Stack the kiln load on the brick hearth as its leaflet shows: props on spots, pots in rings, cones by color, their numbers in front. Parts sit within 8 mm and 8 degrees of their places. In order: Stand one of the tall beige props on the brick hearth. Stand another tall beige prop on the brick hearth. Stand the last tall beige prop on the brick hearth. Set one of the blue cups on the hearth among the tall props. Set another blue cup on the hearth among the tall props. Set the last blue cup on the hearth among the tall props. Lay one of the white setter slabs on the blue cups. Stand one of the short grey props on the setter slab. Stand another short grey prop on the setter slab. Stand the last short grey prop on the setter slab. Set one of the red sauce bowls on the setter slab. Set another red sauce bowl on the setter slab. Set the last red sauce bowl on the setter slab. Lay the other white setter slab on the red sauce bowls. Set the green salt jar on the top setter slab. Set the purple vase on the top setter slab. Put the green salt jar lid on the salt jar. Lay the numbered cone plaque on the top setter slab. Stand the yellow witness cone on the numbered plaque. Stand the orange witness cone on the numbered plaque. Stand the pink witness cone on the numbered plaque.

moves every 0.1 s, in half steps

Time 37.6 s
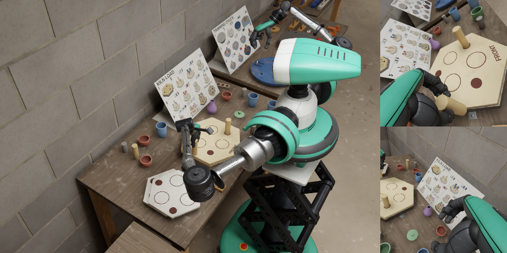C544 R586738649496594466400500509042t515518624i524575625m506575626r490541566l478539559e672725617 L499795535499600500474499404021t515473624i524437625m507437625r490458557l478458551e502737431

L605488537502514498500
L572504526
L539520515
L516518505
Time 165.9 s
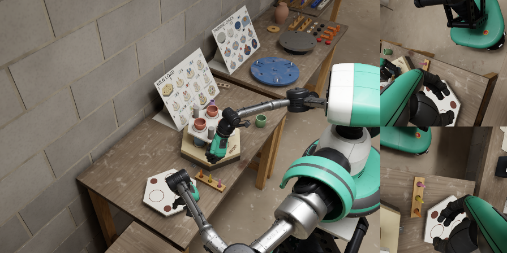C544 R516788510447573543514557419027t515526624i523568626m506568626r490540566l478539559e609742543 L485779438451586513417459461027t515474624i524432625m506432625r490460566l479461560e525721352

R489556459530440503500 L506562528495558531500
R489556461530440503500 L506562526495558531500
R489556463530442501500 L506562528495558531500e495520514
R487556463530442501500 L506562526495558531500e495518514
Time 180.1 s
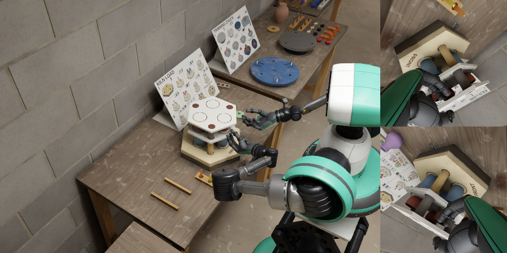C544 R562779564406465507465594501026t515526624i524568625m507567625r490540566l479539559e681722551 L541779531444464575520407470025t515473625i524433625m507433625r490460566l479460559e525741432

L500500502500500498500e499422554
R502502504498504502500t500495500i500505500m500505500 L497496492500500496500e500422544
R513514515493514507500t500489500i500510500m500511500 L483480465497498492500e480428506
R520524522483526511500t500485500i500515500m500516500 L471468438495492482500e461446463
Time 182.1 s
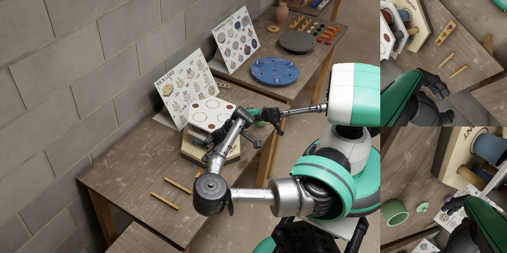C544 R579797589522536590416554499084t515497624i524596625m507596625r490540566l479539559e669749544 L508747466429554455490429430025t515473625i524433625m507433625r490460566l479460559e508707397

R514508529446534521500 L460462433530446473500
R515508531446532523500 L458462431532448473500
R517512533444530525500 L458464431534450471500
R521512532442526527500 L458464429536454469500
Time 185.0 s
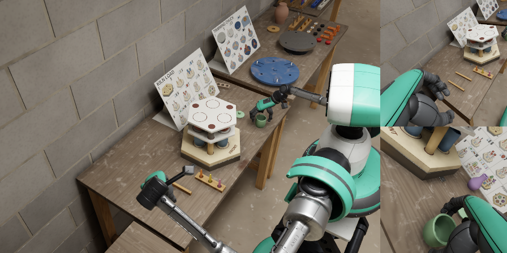C544 R591825605500600500400500509068t516506624i524589625m507589625r490540566l479539559e665754543 L479721409531594514542500409025t515473625i524433625m507433625r490460566l479460559e539705338

R500522500t499506500i500495500m500495500
Rt499505500i500495500m500495500
Rt500505500i500495500m500495500
Rt500504500i500495500m500495500
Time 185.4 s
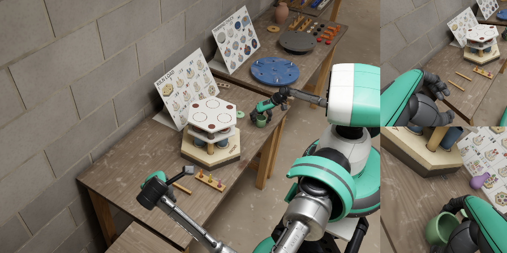C544 R591827605500600500400500509055t515513624i524583625m507583625r490540566l479539559e663755542 L479721409531594514542500409025t515473625i524433625m507433625r490460566l479460559e539705338

Rt500504500i500495500m500495500
Rt500504500i500495500m500495500
Rt500504500i500495500m500495500
Rt500502500i500499500m500499500
Rt501508499i499497499m500498499r500500499l500500499
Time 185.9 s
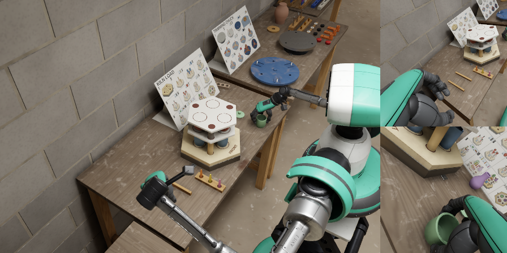C544 R591827605500600500400500509050t515514624i524579625m507579625r490540566l479539559e663755542 L479721409531594514542500409025t515473625i524433625m507433625r490460566l479460559e539705338

Rt501514498i499495499m500495498r500500497l500500497
Rt501515498i499494499m500494498
Rt501515498i499492500m500492499r500500497
R500496500r500500497l501501498
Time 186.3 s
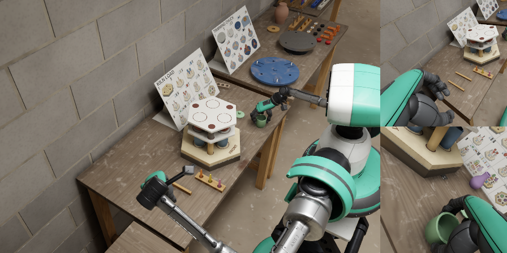C544 R591827605500600500400500509048t515516624i524579625m507579625r490540562l479539557e663755542 L479721409531594514542500409025t515473625i524433625m507433625r490460566l479460559e539705338

R498478496t500514498l501501498
R495456488r500500497l501501498
R485442463r500500497l500500498
R474436434
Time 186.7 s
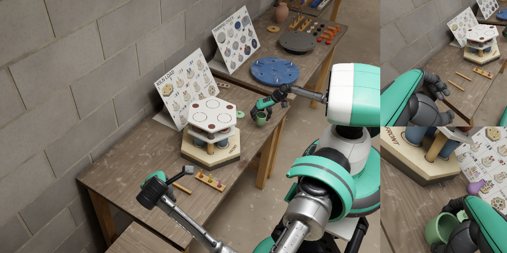C544 R589818600500600500400500509048t515516624i524578626m507579625r491540559l479540554e669752542 L479721410531594514542500409025t515473625i524433625m507433625r490460566l479460559e539705338

R466430410r499501497l500500498
R462424401
R459420397
R457420397r500501499l500501499
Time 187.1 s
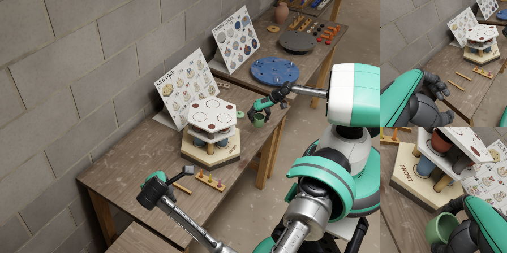C544 R581802579500600501400500509048t515516624i524578626m507579625r490541557l479541552e679745542 L479721409531594514542500409025t515473625i524433625m507433625r490460566l479460559e539705338

R457420397
R457420397
R457420397r500501499l500501499
R455422397
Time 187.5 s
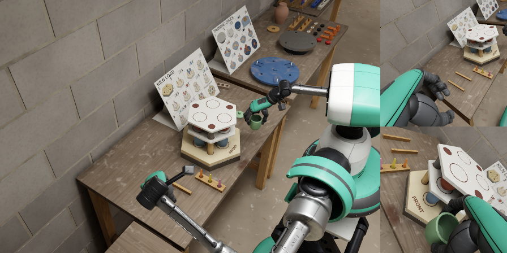C544 R573788560500600501400500509048t515516624i524578626m507579625r490542556l478542551e680741544 L479721409531594514542500409025t515473625i524433625m507433625r490460566l479460559e539705338

R453426398
R449426398
R443430398
R437432399
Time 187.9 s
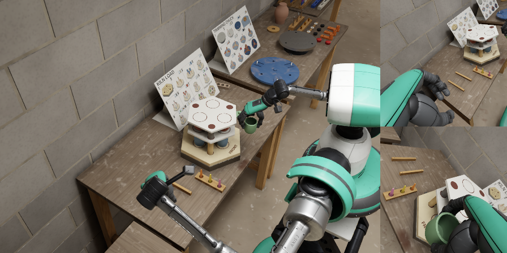C544 R561771536500600500400500509048t515516624i524578626m507579625r490542556l478542551e667747547 L480721409531594514542500409025t515473625i524433625m507433625r490460566l479460559e539705338

R431436399
R427438400
R424442402498498502500
R422446404
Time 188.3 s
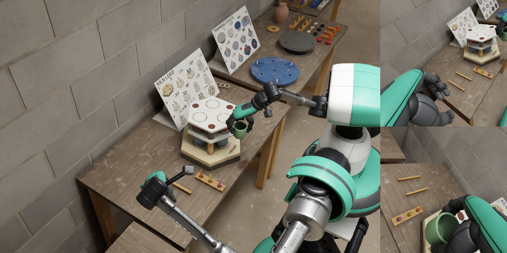C544 R545758515500600500400500509048t515516624i524578626m507579625r490542556l478542551e638754545 L479721409531594514542500409025t515473625i524433625m507433625r490460566l479460559e539705338

R418450405
R414452405
R414452407
R414454407e384452452
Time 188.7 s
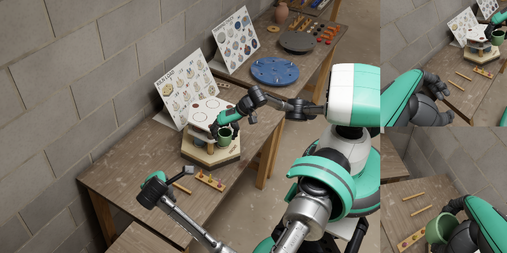C544 R527748495500600500400500509048t515516624i524578626m507579625r490542556l478542551e609750537 L479721409531594514542500409025t515473625i524433625m507433625r490460566l479460559e539705338

R414454407e397420469
R416456409e410396477
R430462426e432400480
R447472446e452430476
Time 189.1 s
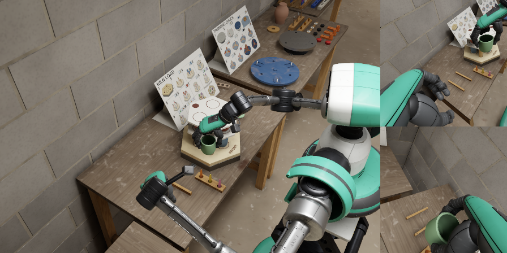C544 R510740477500600501400500509048t515516624i524578626m507579625r490542556l478542551e590731530 L479721409531594514542500409025t515473625i524433625m507433625r490460566l479460559e539705338

R472484472
hold
hold
R500500504
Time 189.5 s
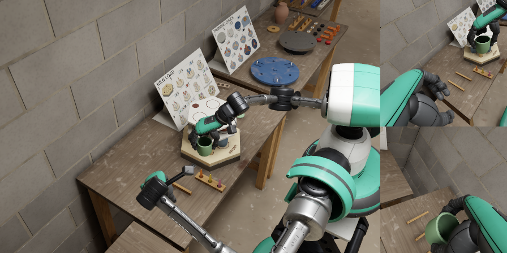C544 R508739475500600500400500509048t515516624i524578626m507579625r490542556l478542551e587728528 L479721409531594514542500409025t515473625i524433625m507433625r490460566l479460559e539705338

R500500502500500500500
B503496500
B509488500
B516478500
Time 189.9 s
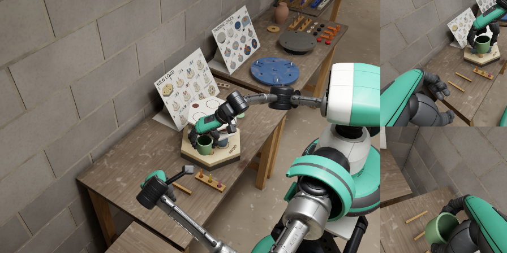C544 R508739476500600500400500509048t515516624i524578626m507579625r490542556l478542551e587728531 L479721410531594515542500409025t515473625i524433625m507433625r490460566l479460559e539705341

B522470500
B527462500
B532456500
B535451500
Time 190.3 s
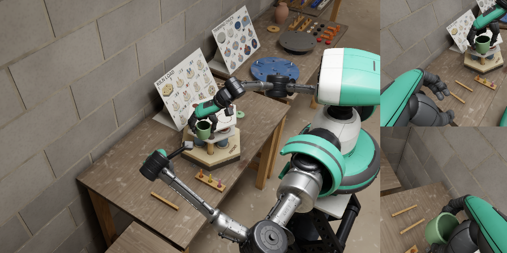C544 R508739500500600500400500509048t515516624i524578626m507579625r490542556l478542551e586728550 L479721434531594514542500409025t515473625i524433625m507433625r490460566l479460559e539705360

B538447501
B539445501
B540444500
B539446500
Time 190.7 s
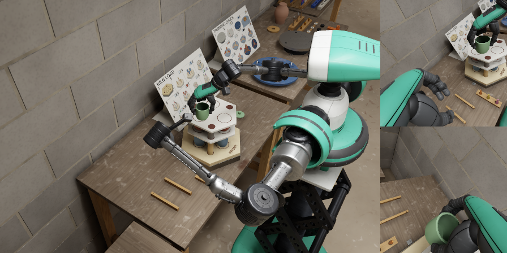C544 R507739528500600500400500509048t515516624i524578626m507579625r490542556l478542551e586728578 L479721463531594514542500409025t515473625i524433625m507433625r490460566l479460559e539705387

B538448500
B534453500
R499498494 B530458500
B525466500
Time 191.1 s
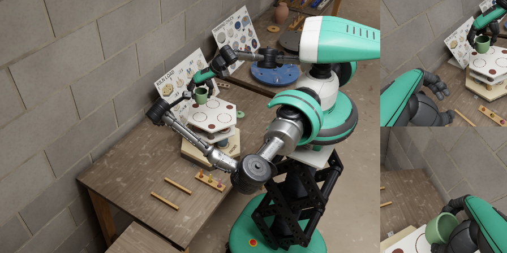C544 R507739553500600499400500509048t515516624i524578626m507579625r490542556l478542551e586728602 L479721487531594514542499409025t515473625i524433625m507433625r490460566l479460559e538705412

B519474500
B512483500
B506491500
hold
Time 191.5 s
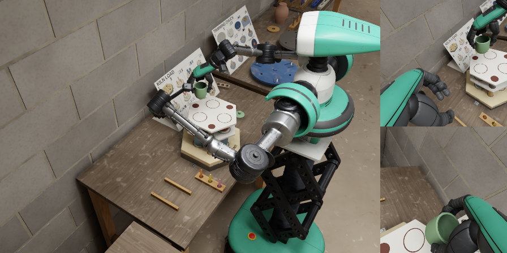C544 R507739560500600499400500509048t515516624i524578626m507579625r490542556l478542551e586728612 L478721494531594514542499409025t515473625i524433625m507433625r490460566l479460559e538705422

hold
hold
hold
hold
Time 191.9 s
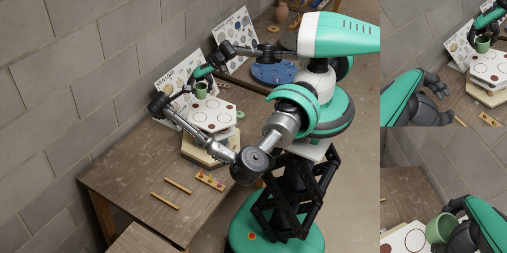C544 R507739559500600500400500509048t515516624i524578626m507579625r490542556l478542551e586728612 L478721493531594514542500409025t515473625i524433625m507433625r490460566l479460559e538705422

R500502502 L500502502
R500514500e497532490 L500514500e500508500
R500532498e493562485 L500532498e502522500
R500548498e491580483 L500548500e502534500
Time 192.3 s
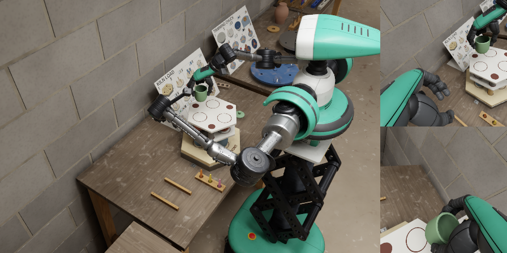C544 R507744559500600500400500509048t515516624i524578626m507579625r490542556l478542551e585734611 L479726493531594514542500409025t515473625i524433625m507433625r490460566l479460559e539707422

R498554502e493580485 L498554502e504534500
R498550502e493572487 L498548502500500500500e504530500
R500542500500500500500e491564489 L500542500e504530500
R504536500e489562487 L502536500e504530500
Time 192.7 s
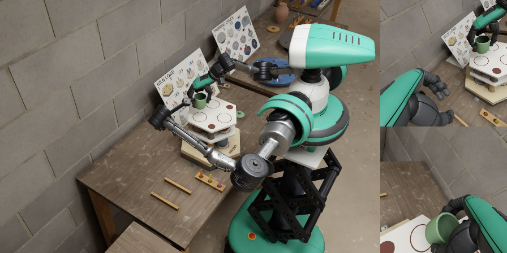C544 R507755560500600499400500509048t515516624i524578626m507579625r490542556l478542551e584750608 L478737494531594514543500410025t515473625i524433625m507433625r490460566l479460559e540714422

R504526498e487558485 L504528500e504530502
Re489542483 L504512498e504518500
hold
hold
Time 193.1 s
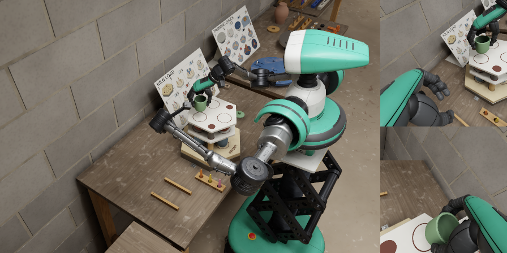C544 R507757559500600500400500509048t515516624i524578626m507579625r490542556l478542551e581759605 L478739494531594514543500410025t515473625i524433625m507433625r490460566l479460559e540718422

hold
hold
R500520502e507504511
R498538502e512502523
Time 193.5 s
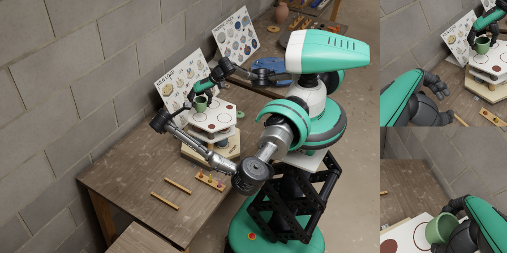C544 R507760559500600500400500509048t515516624i524578626m507579625r490542556l478542551e582758606 L479739493531594514543500410025t515473625i524433625m507433625r490460566l479460559e540718422

R498546500e514500529
R498544500e514496527
R500542500e514494527
R500534500e512490523
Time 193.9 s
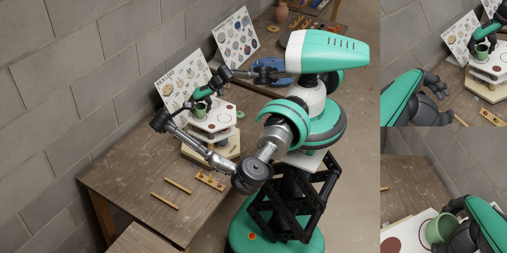C544 R507768559500600500400500509048t515516624i524578626m507579625r490542556l478542551e585758612 L479739493531594514543500410025t515473625i524433625m507433625r490460566l479460559e540718422

R500522500e507494515
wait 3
Rt501511499i500495499m499495499r500501500
R500502502t500504500i500498500m500498500r500501500
Rt500499500i500501500m500501500r500499500
